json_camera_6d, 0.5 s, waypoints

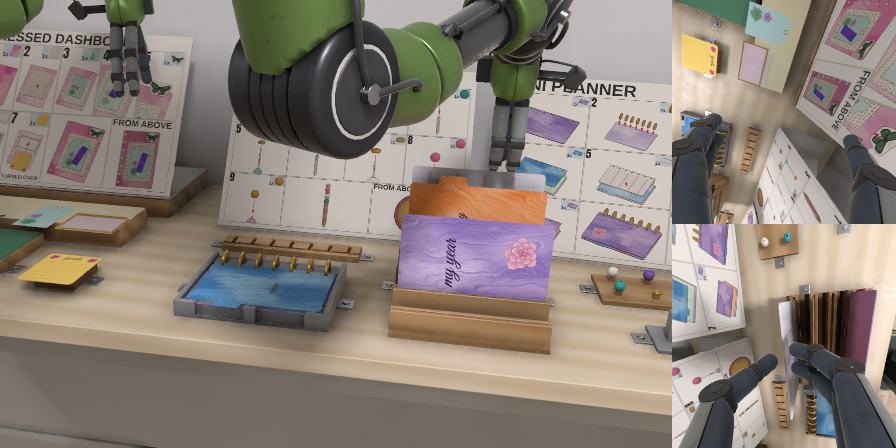R 223 -92 923, 0 85 52, -17 51 -84, 13, tips 0 -16 146, 12 14 147, -12 15 147. L -322 -232 1118, 6 94 33, -5 -32 94, 126, tips 0 75 145, 12 -74 147, -12 -74 147. Base. Camera 434, 3 -94 -35
{"right": {"position": [0.223, -0.092, 0.923], "rotation": [0.985, 0.085, -0.148, -0.170, 0.513, -0.841], "gripper": 0.013, "thumb": [0.000, -0.016, 0.146], "index": [0.012, 0.014, 0.147], "middle": [-0.012, 0.015, 0.147]}, "left": {"position": [-0.322, -0.232, 1.118], "rotation": [-0.997, 0.070, -0.032, -0.053, -0.324, 0.945], "gripper": 0.126, "thumb": [0.000, 0.075, 0.145], "index": [0.012, -0.074, 0.147], "middle": [-0.012, -0.074, 0.147]}, "base": [0.000, 0.000, 0.000]}

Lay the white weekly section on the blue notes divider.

{"right": {"position": [0.221, -0.070, 0.933], "rotation": [0.985, 0.086, -0.148, -0.171, 0.514, -0.841], "gripper": 0.003, "thumb": [0.000, -0.010, 0.146], "index": [0.012, 0.009, 0.147], "middle": [-0.012, 0.009, 0.147]}, "left": {"position": [-0.322, -0.232, 1.118], "rotation": [-0.997, 0.071, -0.032, -0.053, -0.324, 0.945], "gripper": 0.126, "thumb": [0.000, 0.075, 0.145], "index": [0.012, -0.074, 0.147], "middle": [-0.012, -0.074, 0.147]}, "base": [0.000, 0.000, 0.000]}
